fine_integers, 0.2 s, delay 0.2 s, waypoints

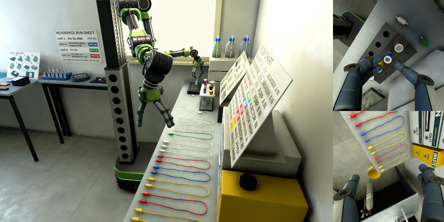R 341 -879 322, 17 -27 -95, 91 -33 26, 126, tips 0 -75 146, 12 74 147, -12 74 147. L 505 300 110, -9 -5 -99, 85 52 -10, 28, tips 0 23 146, 12 -22 147, -12 -22 147. Base. Camera 499 -1583 757, -13 87 -47, 99 13 -3
34121,-87862,32227,23286,15871,-168,12610,0,-7485,14559,1152,7364,14674,-1152,7364,14673,50456,29985,11046,-15017,-26987,1402,2772,0,2299,14569,1151,-2175,14668,-1152,-2192,14689,0,0,0

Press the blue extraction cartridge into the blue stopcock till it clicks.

34203,-87807,32260,23281,15869,-170,12610,0,-7483,14560,1152,7360,14675,-1152,7360,14675,50456,29985,9546,-15217,-26900,1383,2781,0,2304,14565,1152,-2185,14663,-1151,-2153,14699,10,-42,0
